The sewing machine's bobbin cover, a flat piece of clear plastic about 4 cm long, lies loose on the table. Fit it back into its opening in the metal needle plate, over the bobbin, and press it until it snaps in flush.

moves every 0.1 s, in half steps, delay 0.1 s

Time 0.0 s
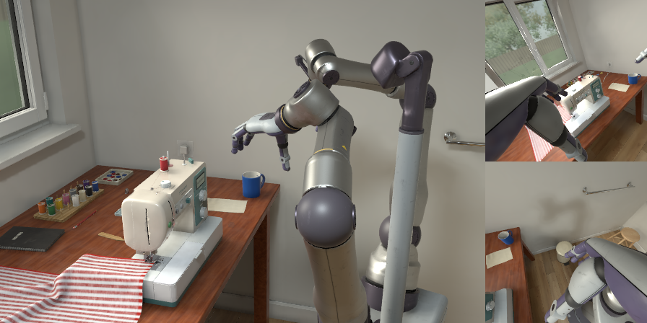C520 R546613622452587514579535551105t516488636i528615637m506616638r482616634 L511606543495593537579526445105t517512636i528385637m505384638r482384634

hold
Rm500498500
Rm500480500r501490502
Rm500458495r504459498
Rm500437476r506431479
Rm500442461r505433459
Rr503461465
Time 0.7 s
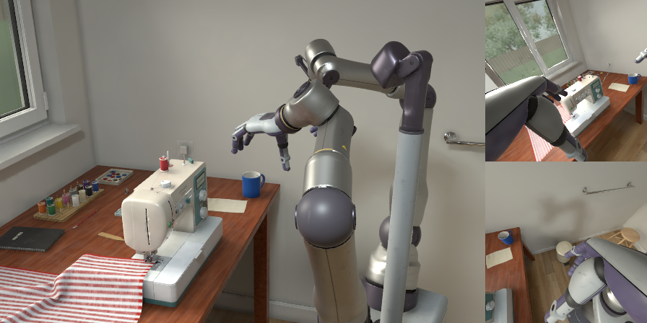C520 R546613622452587514579535551083t516488636i528615637m505559625r487559624 L511606543495593537579526445105t517512636i528385637m506384638r482384634

Rr501484475
Rr500495488
Ri500499500r500497492
R493506508498496502500t500506501i499494501
R484516521492492505500t500511501i499489501
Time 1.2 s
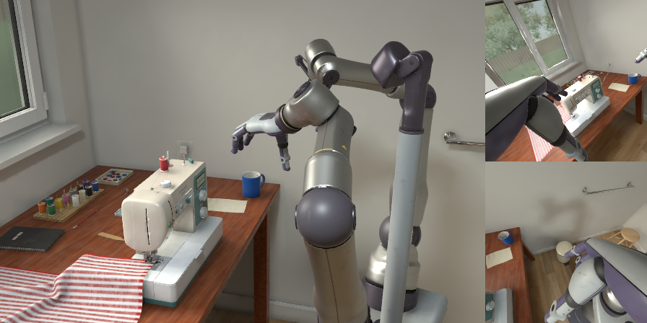C520 R545613622452587514579535551071t517488636i528614638m505536599r489531589 L511606543495593537579526445105t517512636i528385637m505384638r482384634

R475530536487486511500t500512501i499486501
R464542552483480515500t500512500i499489500
R460550561483476517500t500512500i499490500
R455556567485474519500t500511500i499490500
R457560567486474521500t500512500i499490500
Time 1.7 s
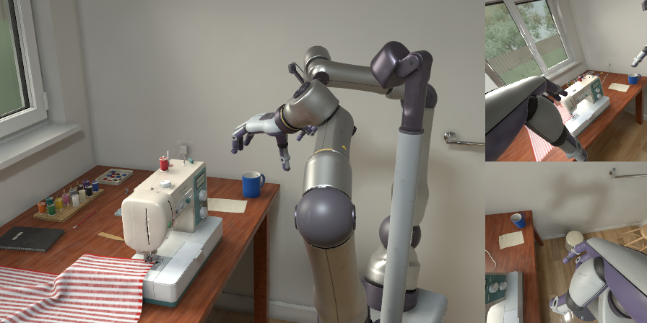C520 R536623634442581493564551557042t517507637i527595639m505536599r489531588 L511606543495593537579526445105t517512636i528385637m506384638r482384634

R455568569488474521500t500511500i499490500
R459572569492474524500t500510500i499489500
R461574567494476526500t500509500i499487500
R463578566498478526500t500509500i500493500
R463582564502480528500t500499500
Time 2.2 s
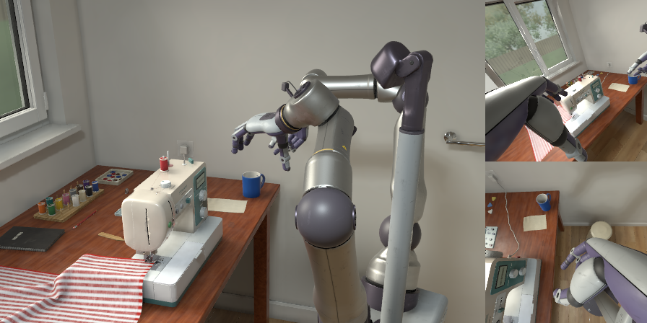C520 R524641651430565470537569563017t517523637i525577639m505536599r489531588 L511606543495593537579526445105t517512636i528385637m506384638r482384634

R466584562506482530500t501508498i499488497m500499497r500499498
R466586562508486531500t500502500i500497500m500500499r500499500
R468588558512492529500t500506499i499494499r500500499
R470588554516496525500t500512498i499490497m500499496r500499496
R470588552523502522500t499500500i500503500m500500501r500501501
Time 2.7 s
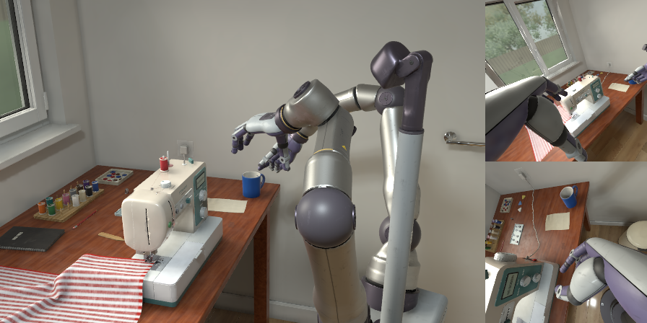C520 R514663666420547463509571570007t517529636i524569638m505536598r489530587 L511606543495593537579526445105t517512636i528385637m506384638r482384634

R468590550525506520500
R473586544527510514500m500501503r500501503
R475582540528514504500t500497501
R478574533526514500500
R478564525522514496500
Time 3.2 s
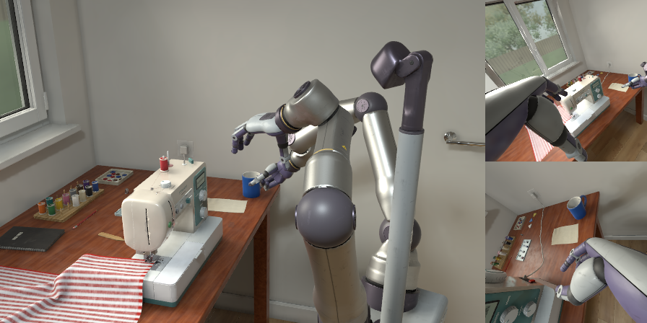C520 R507685679413544479506553585010t516528637i524573638m505536598r489531588 L511606543495593537579526445105t517512636i528385637m506384638r482384634

R485560519521514491500
R483556519521516485500
R481554517521518481500
R483550515520518479500
R485542513518518477500
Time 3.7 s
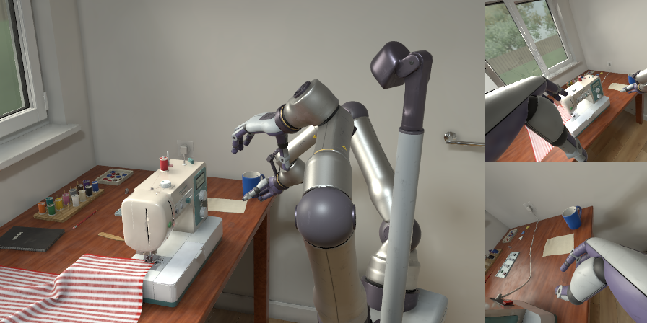C520 R502700686417555501524534591010t516528637i524573638m506536599r489531588 L511606543495593537579526445105t517512636i528385637m506384638r482384634

R485534511516518477500
R487524509514516479500
R489516507509512485500
R494510506505508490500
R498506502502504494500
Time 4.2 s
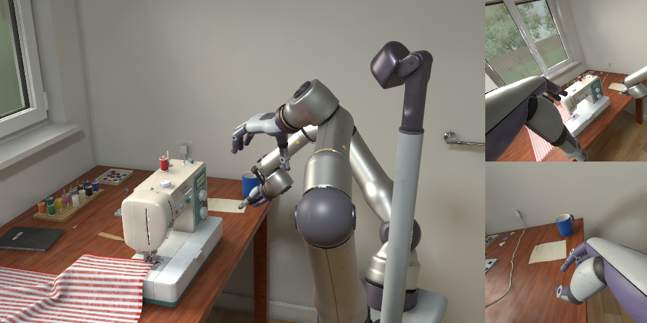C520 R500708689430568519541517590010t516528637i524573638m506536599r489531588 L511606543495593537579526445105t517512636i528385637m505384638r482384634

hold
hold
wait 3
R492514503500502500500
R481530507
R469550508
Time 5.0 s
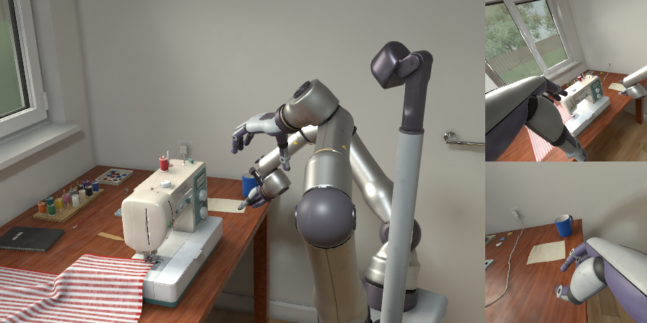C520 R499710690431569521543515589010t516528637i524573638m505536599r489531588 L511606543495593537579526445105t517512636i528385637m505384638r482384634

R465562512502502500500
R467566516
R473560516
R483546515
R491526511
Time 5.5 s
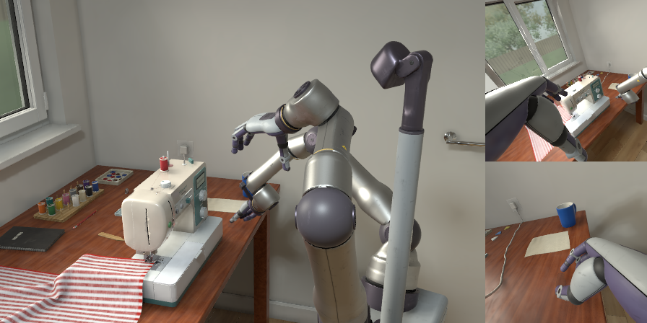C520 R491725693431569522544515589010t516528637i524573638m505536599r489531588 L511606543495593537579526445105t517512636i528385637m505384638r482384634

R497512508
hold
hold
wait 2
R500502500
R500506502498500500500
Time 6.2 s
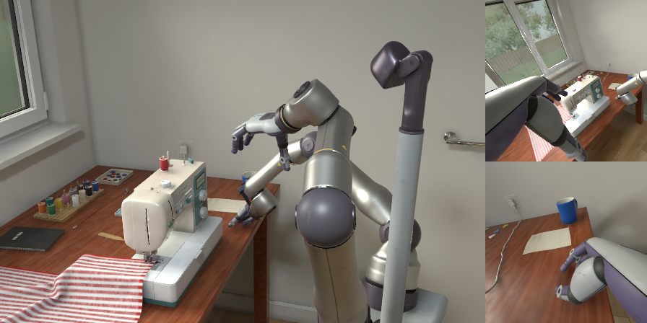C520 R490729694431569522544515589010t516528637i524573638m506536599r489531588 L511606543495593537579526445105t517512636i528385637m506384638r482384634

R498508502
R498506502
R498506502
R500506504
R500506502
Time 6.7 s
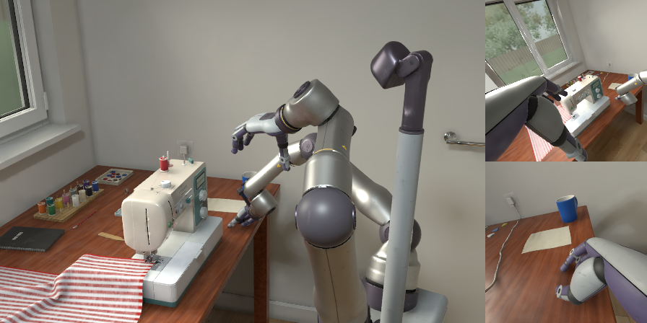C520 R489731695431569522544515589010t516528637i524573638m505536599r489531588 L511606543495593537579526445105t517512636i528385637m505384638r482384634

R500500500
Ri500502501
Ri500502501
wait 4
R500502500
hold
hold
Rt500506500i499495500
hold
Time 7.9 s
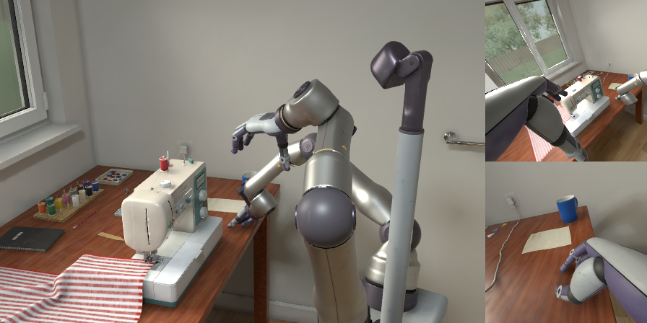C520 R489730695431569522544515589010t516528637i524573638m506536599r489531588 L511606543495593537579526445105t517512636i528385637m505384638r482384634

Rt500506500i499494500
Rt500502499i500497499
Rt500506498i500494498m500499498r500499498
Rt500508498i499492498m500498495r500498495
Rt500507499i500494499m500498495
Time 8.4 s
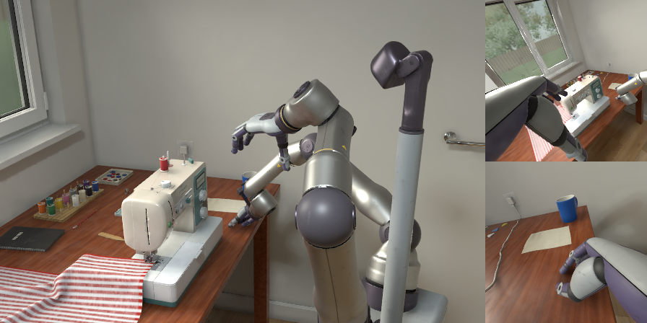C520 R489731695431569522543516589002t517533637i524567638m506536598r489531588 L511606543495593537579526445105t517512636i528385637m506384638r482384634

Rt500506499m500498495r500499495
Rt500507498m500498495r500499495
Ri500494498m500498495r500499495
Rt500508498i500493498m500498495r500499495
R500496500m500499495r500499495
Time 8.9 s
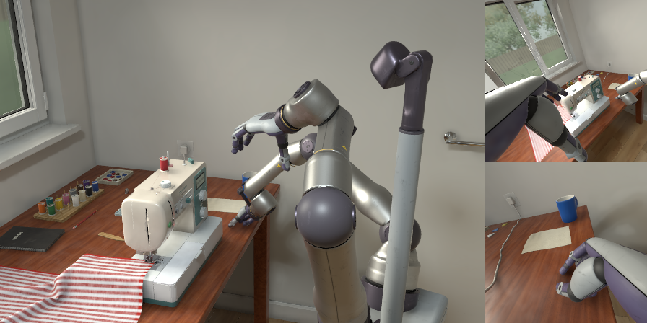C520 R489730695431569522544516589000t517533637i524567638m505533590r489528580 L511606543495593537579526445105t517512636i528385637m506384638r482384634

R502484500500500498500t500507498i500494498r500500496
R504466500m500500497
R506452498t501505499i500496498m500501499r500501500
R511438493m500501501r500501502
R517428483m500501503r500501503
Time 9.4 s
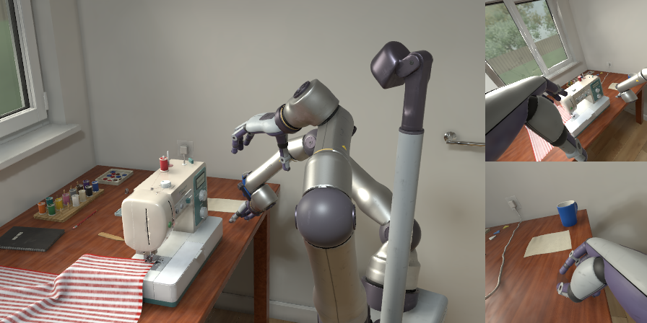C520 R490724695432570522544515589000t516534637i524567638m506532585r489528574 L511606543495593537579526445105t517512636i528385637m506384638r482384634

R524424466500500498500
R528430446
R521446425500500498500
R503462408
R485478401500500498500t501506499i499494499
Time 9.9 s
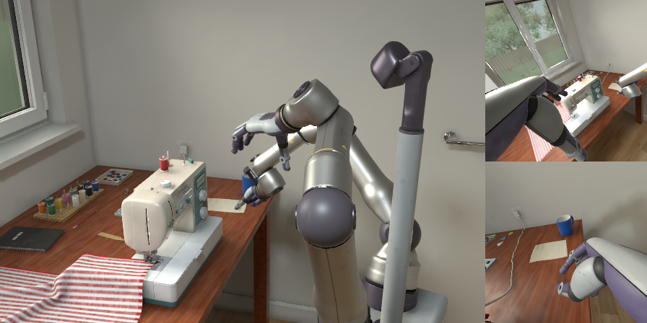C520 R496706683433570522544514589000t516534637i524568638m505533587r489529577 L511606543495593537579526445105t517512636i528385637m505384638r482384634

R475486398m500500498r500500499
R471492402t501507498i499493498m500499497r500499497
R469494400500500498500m500499496r500499496
R467494399
R465496397m500500498r500500498
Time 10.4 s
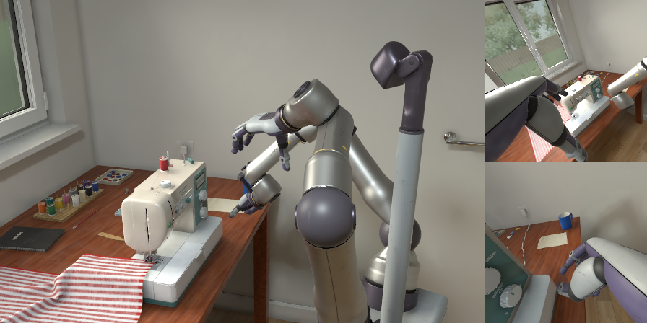C520 R491702657434571523544513589000t516534637i524567638m505532585r489528575 L511606543495593537579526445105t517512636i528385637m506384638r482384634

R465496399
R463498403500500498500
R463498405
R463500403
R461498403500500500500t502505499i500495499m500500501r500500501
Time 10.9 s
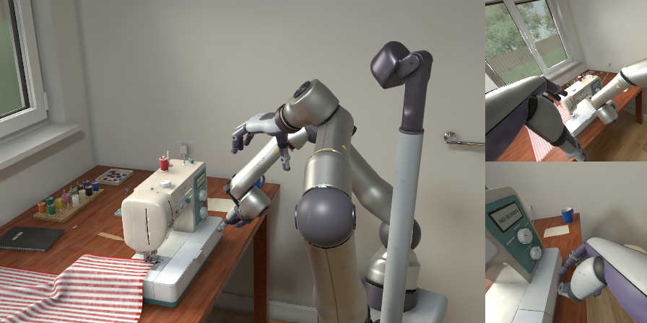C520 R482701630435572524545512589000t515534637i524567638m506532583r489528573 L511606543495593537579526445105t517512636i528385637m506384638r482384634

R457498403i500496499m500500502r500500502
R457500405m500500503r500500503
R453502404500500498500m500501504r500500503
R448504410r500500503
R442506418
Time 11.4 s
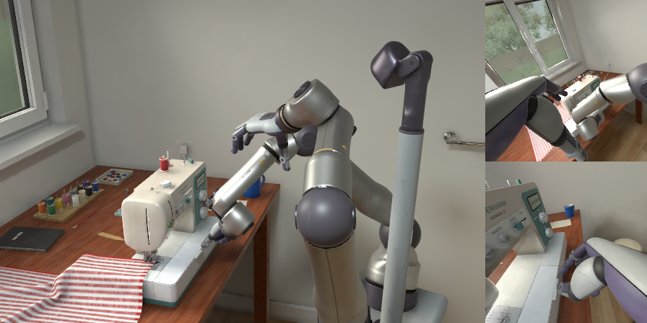C520 R470700604436573524546511588000t516534637i524567638m505533586r489528576 L511606543495593537579526445105t517512636i528385637m506384638r482384634

R437510431
R433514455t501505499i500495499
R441514478t501506499i500494498
R459510489m500499498r500500498
R478504494t501507498i499493497m500499497r500500497
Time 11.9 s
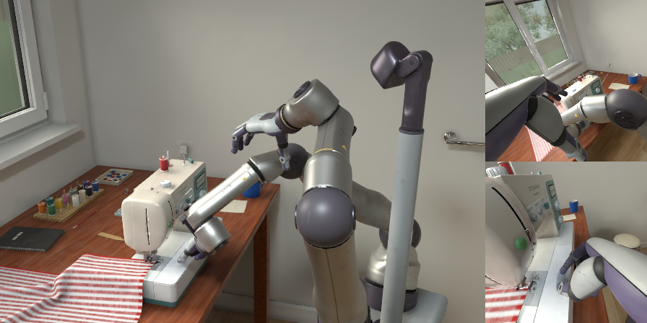C520 R454703588436573524546511588000t516534637i524567638m506533587r489528577 L511606543495593537579526445105t517512636i528385637m505384638r482384634

R492502497t501505499i500495499
Ri500496499m500500501r500501500
Rr500500502
Rm500501502r500500503
Rm500500502
hold
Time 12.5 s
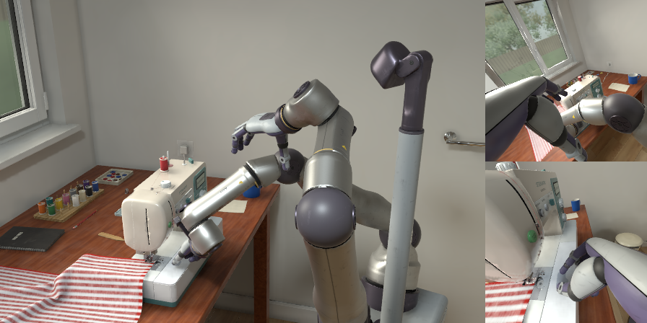C520 R451704587436573524545511588000t516534637i524567638m505533587r489528578 L511606543495593537579526445105t517512636i528385637m506384638r482384634

hold
R492504505
R483506513
R473512520500502502500
R464514524
R460516525
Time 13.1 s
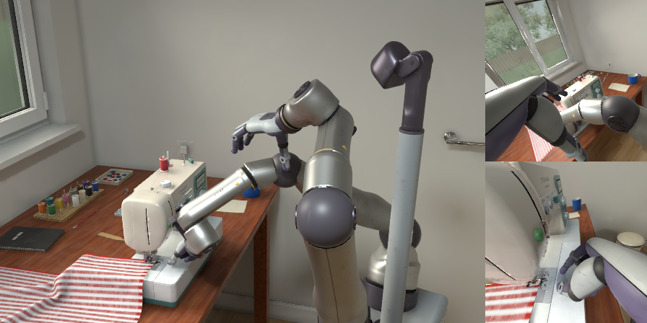C520 R447706590435572524546511588000t516534637i524567638m505533588r489528578 L511606543495593537579526445105t517512636i528385637m505384638r482384634

R460512521
R469508514
R479504507
R490502501
hold
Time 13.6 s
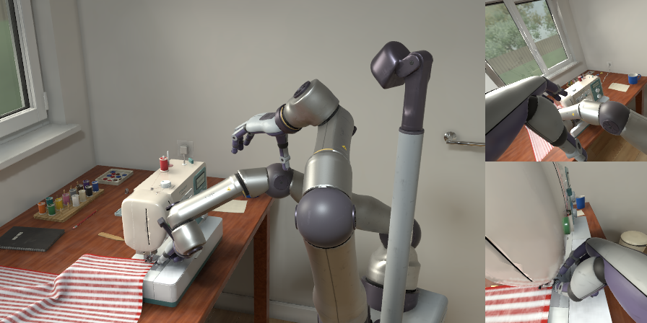C520 R439708594435572524546511588000t516534637i524567638m506533588r489528578 L511606543495593537579526445105t517512636i528385637m505384638r482384634

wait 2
R500502500
R498504500
hold
R498502500
R500504500
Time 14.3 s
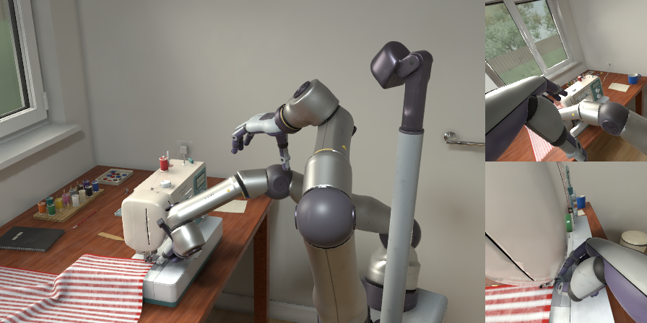C520 R438709594435572524546512588000t516534637i524567638m505533588r489528578 L511606543495593537579526445105t517512636i528385637m505384638r482384634

hold
R500504502
hold
R500500500
hold
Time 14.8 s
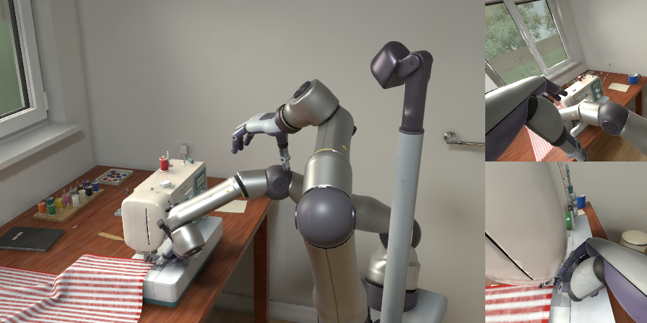C520 R438709595435572524546512588000t516534637i524567638m506533588r489528578 L511606543495593537579526445105t517512636i528385637m506384638r482384634

hold
hold
hold
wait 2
R500496500
R502494498
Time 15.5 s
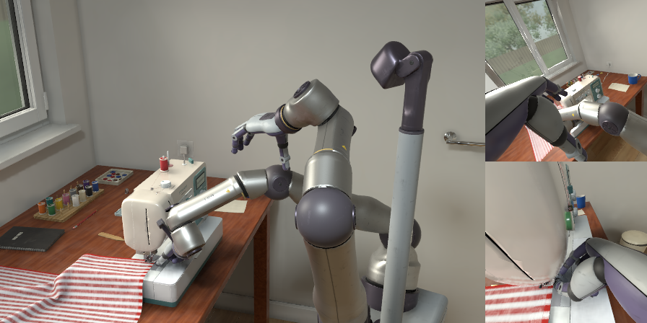C520 R438709595435572524546512588000t516534637i524567638m506533588r489528578 L511606543495593537579526445105t517512636i528385637m505384638r482384634

R500496498
hold
hold
R500500502
hold
hold
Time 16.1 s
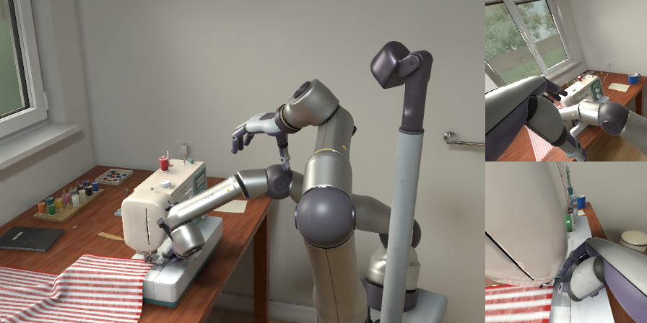C520 R438709594435572524546512588000t516534637i524567638m505533588r489528578 L511606543495593537579526445105t517512636i528385637m506384638r482384634

hold
R498500500
R496500500
R494500500
R496500502
R496500502
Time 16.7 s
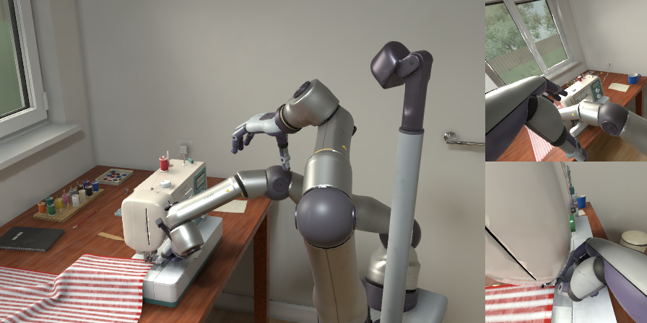C520 R437709594435572524546512588000t516534637i524567638m506533588r489528578 L511606543495593537579526445105t517512636i528385637m506384638r482384634

hold
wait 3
R500500502t501504499i500497499m500501501r500500502
Rt500500499i500501499m500501504r500501505
Rt500496500i500505500m500503509r500502509
Rt500494500i500506500m500503509r500502508
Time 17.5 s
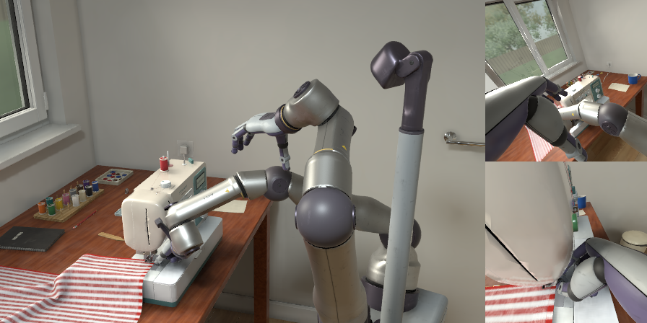C520 R437709595435572524546512588000t516534637i524568638m505533589r489529580 L511606543495593537579526445105t517512636i528385637m505384638r482384634

R500494500
R500490498498500500500i500503500
R498490494488492499500
R499494488478482500500
R501496486474478500500
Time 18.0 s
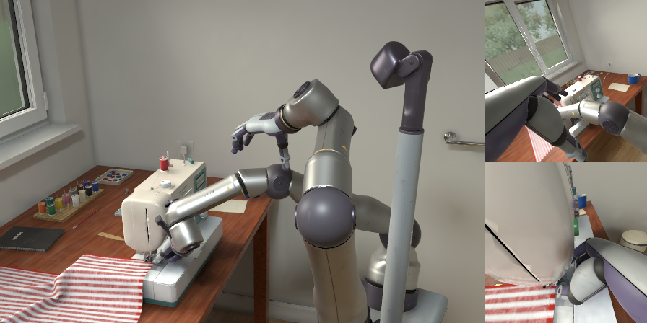C520 R437707594435573520544515589010t516528637i525574638m506536598r489531588 L511606543495593537579526445105t517512636i528385637m506384638r482384634

R501498484476478498500
R499502490484486499500
R500510496
R500512500
R500512500
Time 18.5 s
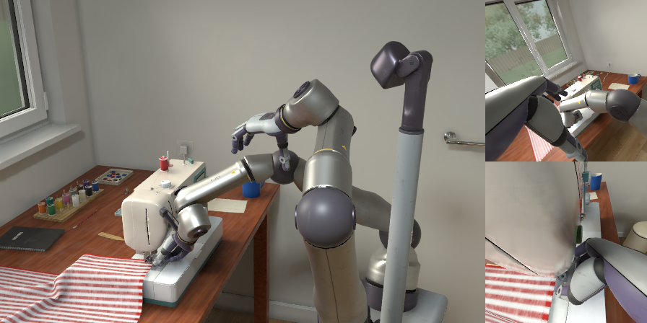C520 R437708590434575499531530590011t516528637i525574638m506536598r489531588 L511606543495593537579526445105t517512636i528385637m505384638r482384634

R500514500
R500516500
R500518500i500503501
R500518498i500505502
R500518498
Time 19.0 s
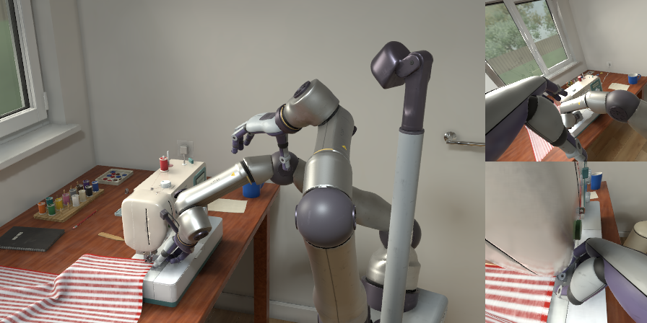C520 R436709591433574499531529590008t516528637i524570637m505536598r489531588 L511606543495593537579526445105t517512636i528385637m506384638r482384634

Ri500507502
Ri501508502
Ri501509502
R500516496i501510502
R504502498i501511503
R512488499500500500500i501511503
R540478497i501510502
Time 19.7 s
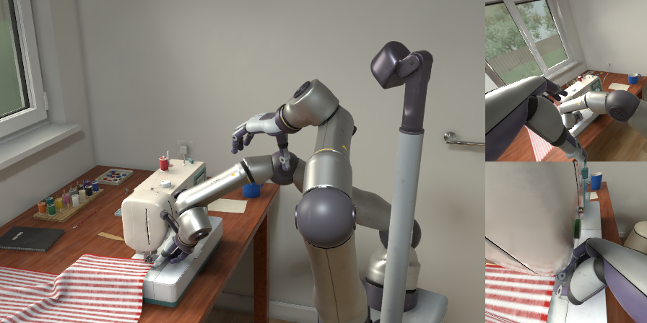C520 R437709590433574499531529591009t516528637i524572638m505536598r489531588 L511606543495593537579526445105t517512636i528385637m505384638r482384634

R567472493
R581468490i499496499
R585470490i499493498
R583470490
R573474491
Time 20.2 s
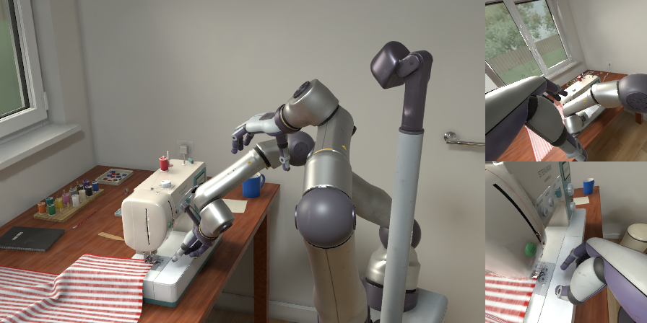C520 R454701588432574500531529591012t516528637i525577639m506536598r489531588 L511606543495593537579526445105t517512636i528385637m506384638r482384634

R555480492
R534486494
R516494499
hold
R500500500
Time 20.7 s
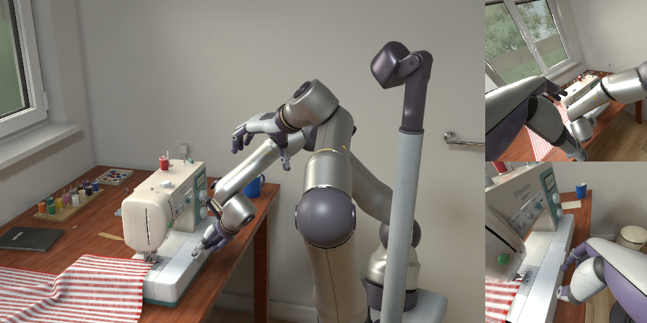C520 R467697587433574500531529591011t516528637i525574638m506536598r489531588 L511606543495593537579526445105t517512636i528385637m506384638r482384634

hold
hold
hold
hold
hold
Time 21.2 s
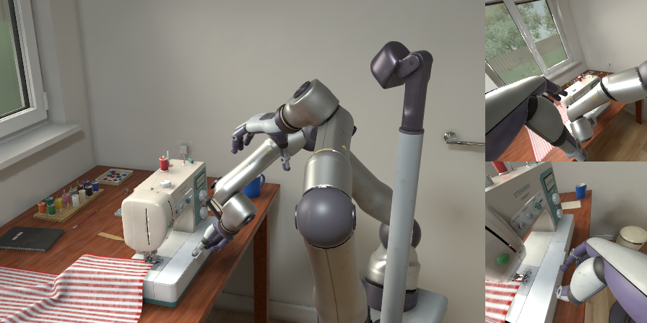C520 R467697587433574500531529591011t516528637i525574638m506536598r489531588 L511606543495593537579526445105t517512636i528385637m505384638r482384634

hold
hold
hold
hold
hold
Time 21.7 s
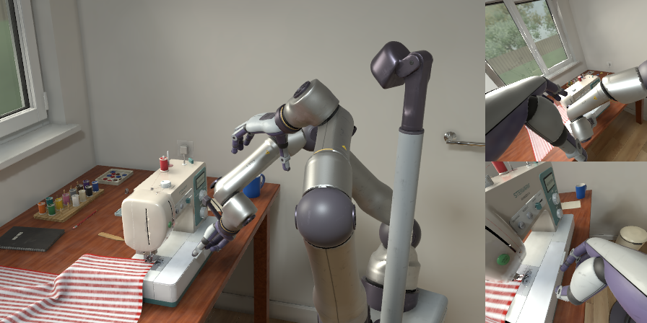C520 R467697587433574500531529591011t516528637i525574638m505536598r489531588 L511606543495593537579526445105t517512636i528385637m505384638r482384634

done
